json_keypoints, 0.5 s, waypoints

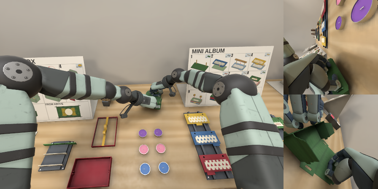R 629 -78 -3, 1 3 -100, 36 93 3, 0, tips 13 34 89, 16 42 90, 5 37 55, -8 35 49. L 527 -46 36, 56 -15 -82, 22 98 -3, 16, tips 14 -19 91, 14 -59 92, 5 -37 63, -9 -34 55. Base. Head 0 46. Camera 134 0 525, 69 0 -72, 0 -100 0
{"right": {"points": [627.6, -81.4, 116.8, 625.2, -87.6, -3.4, 632.4, -69.0, -2.9], "thumb": [13.1, 33.9, 88.6], "index": [16.5, 41.6, 89.6], "middle": [5.4, 37.0, 55.5], "ring": [-8.4, 35.0, 49.0]}, "left": {"points": [460.6, -27.4, 134.4, 531.2, -27.9, 35.7, 523.2, -63.3, 36.9], "thumb": [14.1, -19.1, 90.5], "index": [14.3, -59.5, 91.7], "middle": [5.3, -36.6, 62.6], "ring": [-8.6, -33.7, 55.4]}, "base": [0.0, 0.0, 0.000], "head": [0.000, 0.801]}

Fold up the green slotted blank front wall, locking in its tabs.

{"right": {"points": [626.6, -81.0, 113.2, 623.5, -87.6, -7.0, 630.7, -69.0, -6.6], "thumb": [16.9, 49.1, 78.8], "index": [19.5, 27.5, 79.8], "middle": [5.5, 38.1, 52.4], "ring": [-8.4, 36.0, 47.0]}, "left": {"points": [495.2, -34.6, 148.7, 565.9, -35.1, 50.0, 557.9, -70.6, 51.2], "thumb": [13.3, -19.2, 90.9], "index": [14.0, -59.7, 91.3], "middle": [5.4, -36.6, 62.8], "ring": [-7.8, -33.7, 55.5]}, "base": [0.2, 0.2, 0.000]}
